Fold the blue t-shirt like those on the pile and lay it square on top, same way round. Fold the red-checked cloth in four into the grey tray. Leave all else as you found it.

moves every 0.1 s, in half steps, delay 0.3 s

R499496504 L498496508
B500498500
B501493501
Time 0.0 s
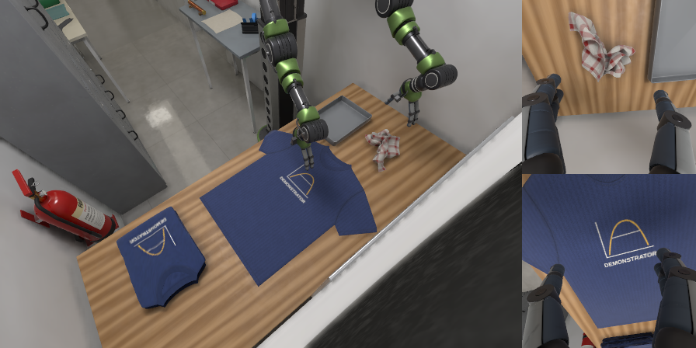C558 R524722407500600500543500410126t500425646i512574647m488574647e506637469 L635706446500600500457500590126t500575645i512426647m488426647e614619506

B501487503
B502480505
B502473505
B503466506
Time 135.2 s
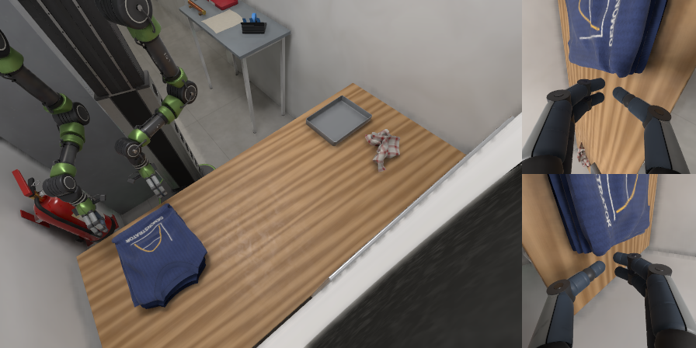C558 R316730328544563436536422449011t500486645i512514646m488515646e278674440 L372730369545565438462576552010t500514645i512486646m488487647e397675469

R508498419495506496500m500505503 L579500472498498499500
R518500423495506496500t500495502 L575500464
R526500425496506499500 L572500457
R538500426494506498500 L568500449
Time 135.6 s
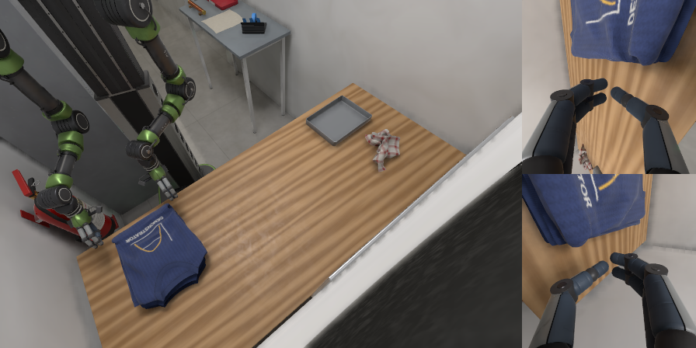C558 R316730315543561433534420450005t500489644i512511646m488512646e281676429 L385730365544565438462576552007t500513645i512489646m488489646e395674472

R545502426494506498500 L566502442
R550506427494508498500 L565506436
R554510425494508498500 L568510433
R555514424492508497500 L567512430
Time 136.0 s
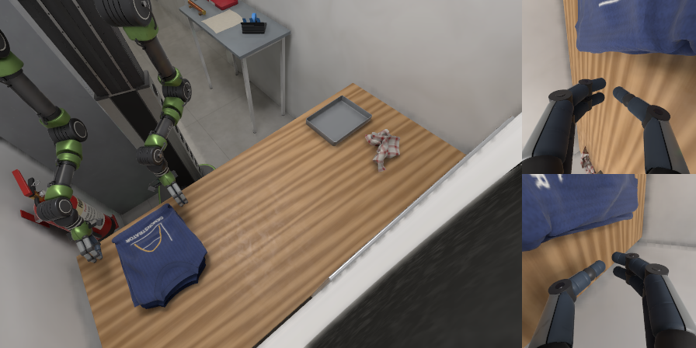C558 R320730302541558430531419451010t500486645i512513647m488513647e283676418 L397730358545564438462577552010t500514645i512487646m488487646e391675470

R555516424492506497500 L566516429
R552518427494506498500 L562518431
R552520431494506498500 L558522433
R548522436494508498500 L554522438
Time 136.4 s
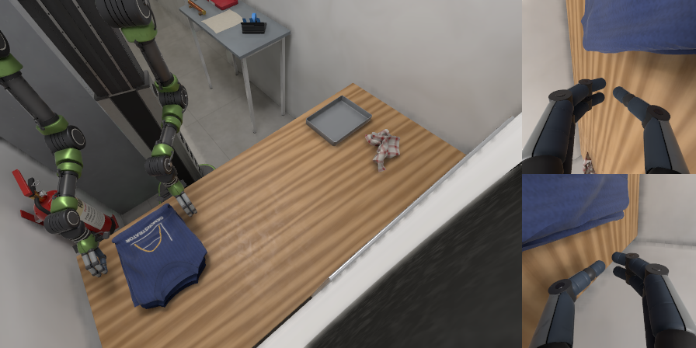C558 R329732289539555426528416453010t500486645i512513647m488513647e287674406 L407732346545564438462577552010t500514645i512487646m488487646e388676460

R544524441494506498500 L549524442
R540526447496506499500 L542526447
R538528453496504499500 L536528452
R534532461 L530532457
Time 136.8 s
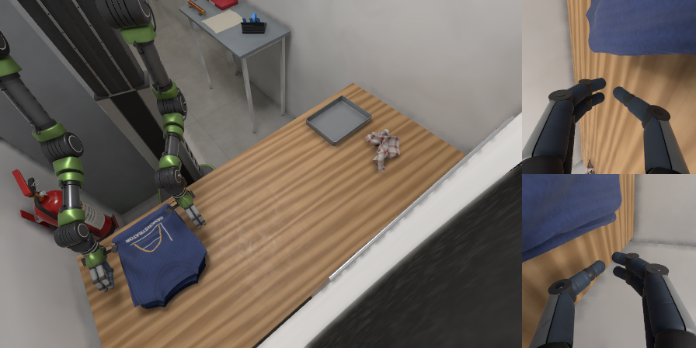C558 R337736277537552423525415454010t500486645i512513647m488513647e293671393 L417736335545564438462577552010t500514645i512487646m488487646e389676447

R531534468 L523538462
R529536474 L517540468
R524534481 L513538472
R517522490 L509524482
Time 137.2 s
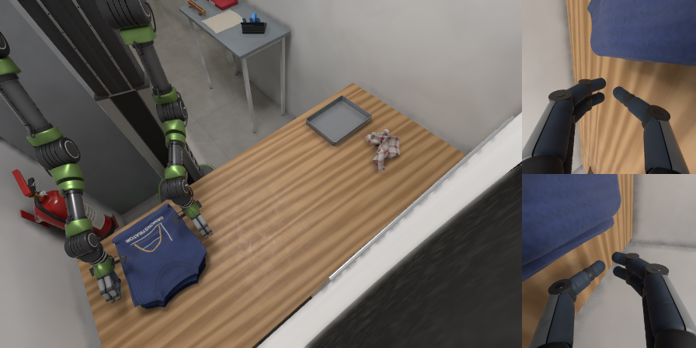C558 R343741269535550421524413456010t500486645i512513647m488513647e298665381 L423741327545564438462577552010t500514645i512487646m488487646e391675437

hold
L500504500
hold
hold
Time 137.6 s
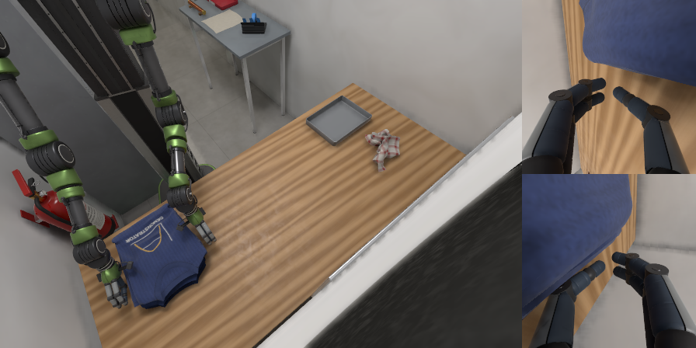C558 R347747266535550421524413456010t500486645i512513647m488513647e304657370 L425747322545564438462577552010t500514645i512487646m488487646e392673430

R499498502
hold
hold
hold
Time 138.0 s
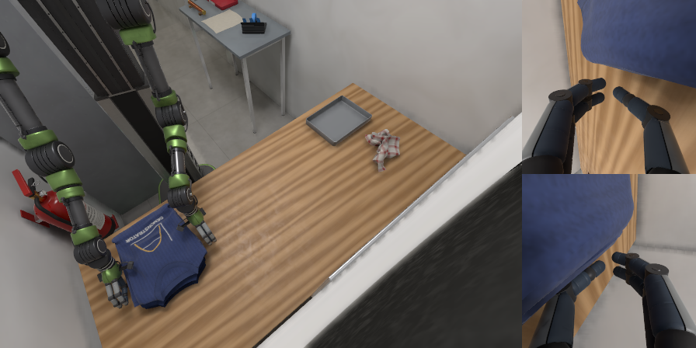C558 R347747266535550421524413456010t500486645i512513647m488513647e304656370 L425747322545564438462577552010t500514645i512487646m488487646e392673430

hold
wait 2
R496496505
R496494505
hold
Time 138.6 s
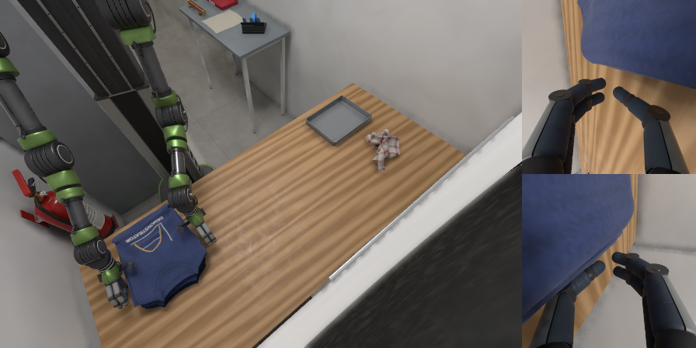C558 R348747265535550421524413456010t500486645i512513647m488513647e305656369 L425747322545564438462577552010t500514645i512487646m488487646e392673429

hold
hold
hold
R502498504500498500500 L496498499
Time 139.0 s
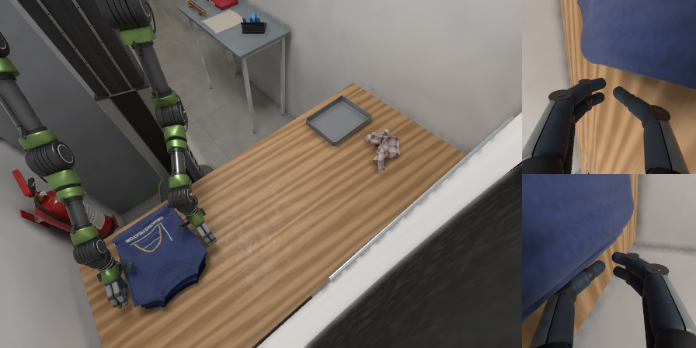C558 R347747266535550421524413456010t500486645i512513647m488513647e304657370 L425747322545564438462577552010t500514645i512487646m488487646e392673429

R502498507503498500500 L492498497
R504496508503496500500 L488498493
R506496509504494501500 L487498490
R507496510504492501500 L486496489
R509496512504492501500 L484496488
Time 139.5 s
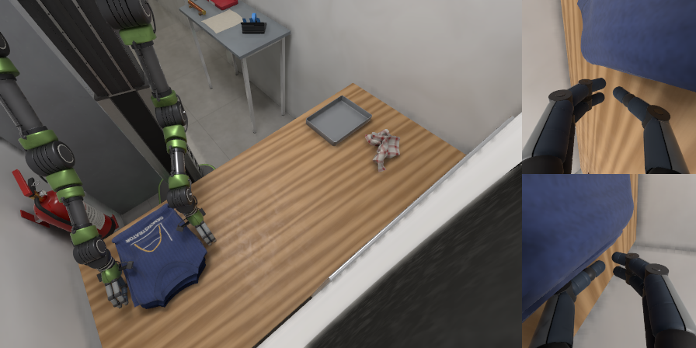C558 R347747266536550421524414456010t500486645i512513647m488513647e304657370 L425747322545564438462577552010t500514645i512487646m488487646e392673429

R509496512504492501500 L481498488
R509496512506492502500 L481498488
R509496512504492501500 L481498488
R509496512506492499500 L481498488502500501500
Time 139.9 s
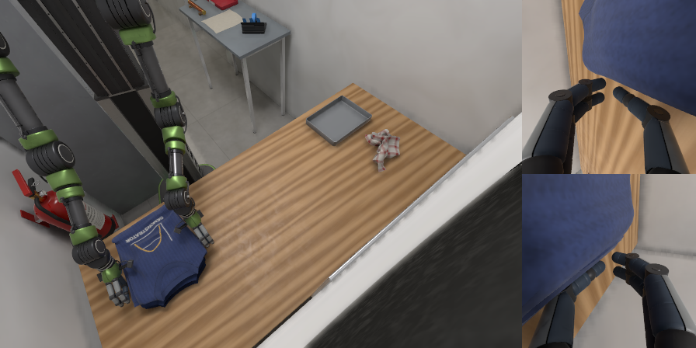C558 R349746267538552424526415454010t500486645i512513647m488513647e304657370 L423747320545564438462577551010t500514645i512487646m488487646e392672427

R509496512506492499500 L483498490
R507496510504492501500 L483498490
R506496509504494501500 L486498492
R504496508504494501500 L488498493
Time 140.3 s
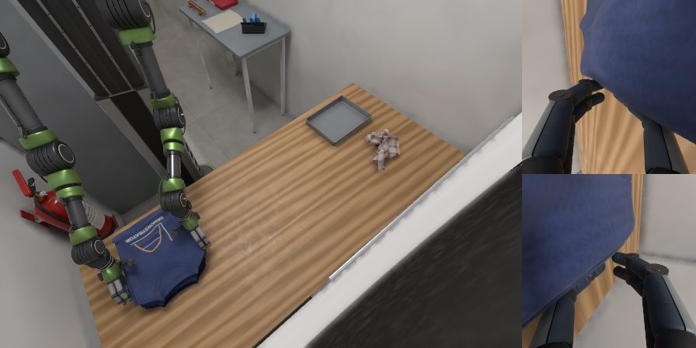C558 R350746269541555427528416453010t500486645i512513647m488513647e304657370 L420747318545564438462577552010t500514645i512487646m488487646e391671425

hold
hold
L498498499
hold
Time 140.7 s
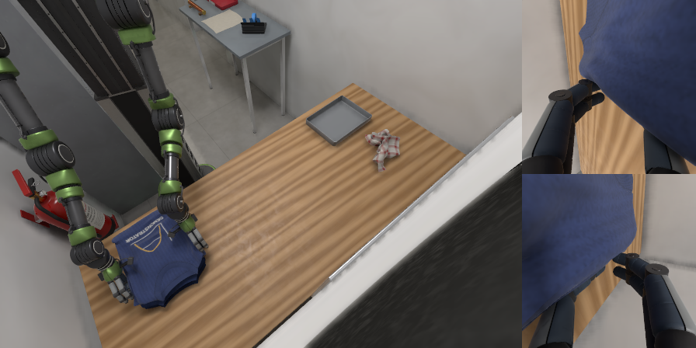C558 R352746270544557431530418452010t500486645i512513647m488513647e304657370 L417747316545565439462576552010t500514645i512487646m488487646e391671423

R500498503
hold
hold
hold
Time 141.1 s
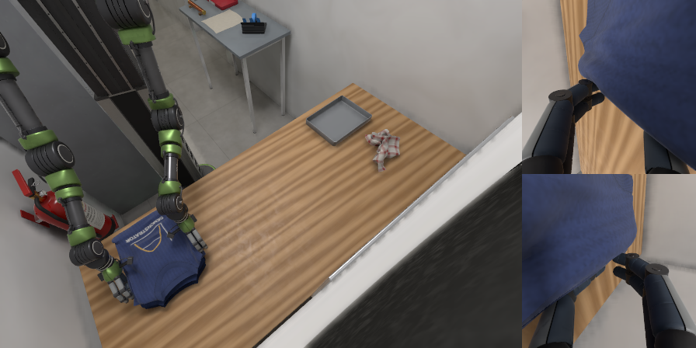C558 R352746270545557431531418452010t500486645i512513647m488513647e304657370 L417747315545565438462576552010t500514645i512487646m488487646e391671423

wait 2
R485496496 L510498513
R470494490499500502500 L522496524498502499500
R463490490 L529494532
R465484496 L528490533
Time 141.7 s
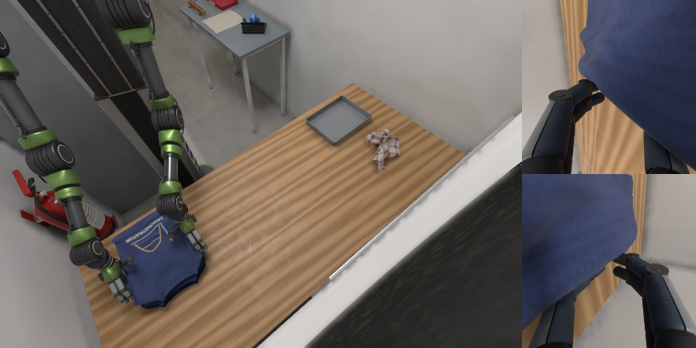C558 R352746270545557431531418452010t500486645i512513647m488513647e304657370 L417747315545565438462576552010t500514645i512487646m488487646e391671423

R472478507 L520484533
R478470516 L512476531
R481462526 L503466530
R480454530 L497456530
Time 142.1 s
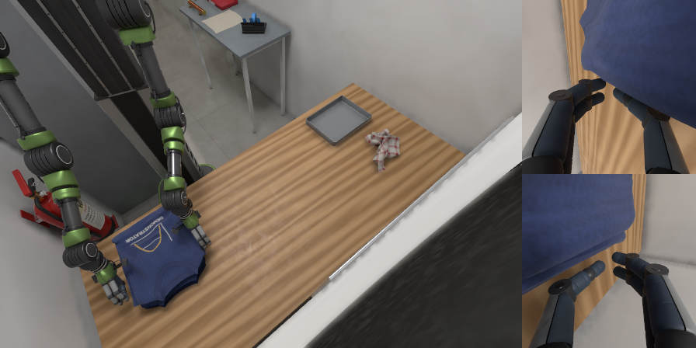C558 R347745268544557431531418452010t500486645i512513647m488513647e302658370 L421746320545564438462577552010t500514645i512487646m488487646e392672427

R478444533 L493446532
R475438536 L490438533
R476432539 L487432530
R477432538 L484430531
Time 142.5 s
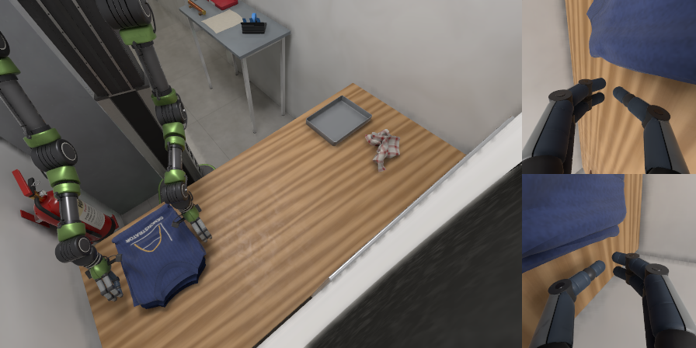C558 R343739272544558431532418452010t500486645i512513647m488513647e298663378 L422741324545564438463577552010t500514645i512487646m488487646e391674433

R478434536 L484432528
R482442531 L486442525
R488460523 L491460516
L496478509
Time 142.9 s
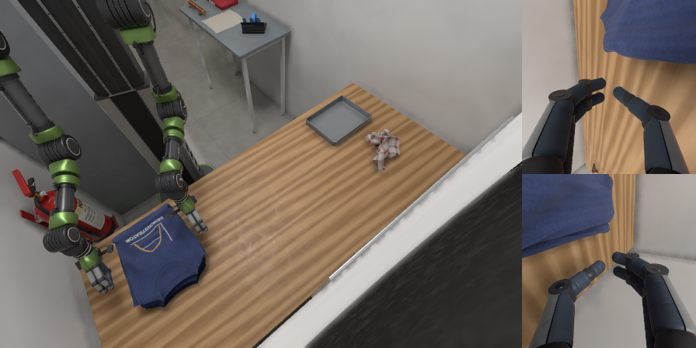C558 R340728278544558431532418452010t500486645i512513647m488513647e294669388 L420730329545564438463577552010t500514645i512487646m488487646e390675440

hold
hold
hold
hold
